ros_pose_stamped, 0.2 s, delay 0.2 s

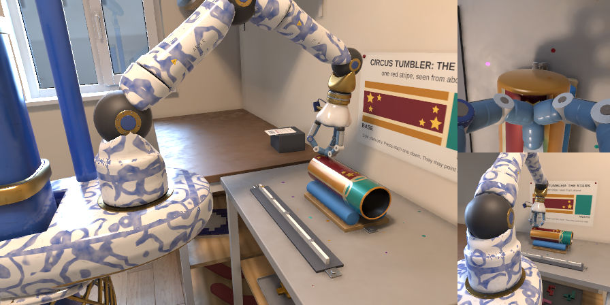R 574 89 118, -14 10 -98, 87 -46 -17, 0, tips 0 -8 133, 6 3 134, -6 3 133. Base. Camera 104 -671 429, 23 92 -32, 96 -26 -6
pose: {position: {x: 0.5737, y: 0.0888, z: 0.1178}, orientation: {x: -0.852, y: -0.515, z: 0.033, w: 0.081}}
gripper: {position: 0.0000}
thumb: {thumb_x: 0.0000, thumb_y: -0.0077, thumb_z: 0.1333}
index: {index_x: 0.0065, index_y: 0.0034, index_z: 0.1338}
middle: {middle_x: -0.0058, middle_y: 0.0030, middle_z: 0.1332}
base: {forward: 0.0000, left: 0.0000, turn_left: 0.000}

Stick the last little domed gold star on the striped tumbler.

pose: {position: {x: 0.5731, y: 0.0890, z: 0.1220}, orientation: {x: -0.852, y: -0.516, z: 0.033, w: 0.081}}
gripper: {position: 0.0002}
thumb: {thumb_x: 0.0000, thumb_y: -0.0054, thumb_z: 0.1312}
index: {index_x: 0.0035, index_y: 0.0013, index_z: 0.1308}
middle: {middle_x: -0.0019, middle_y: 0.0010, middle_z: 0.1311}
base: {forward: 0.0002, left: 0.0000, turn_left: 0.000}
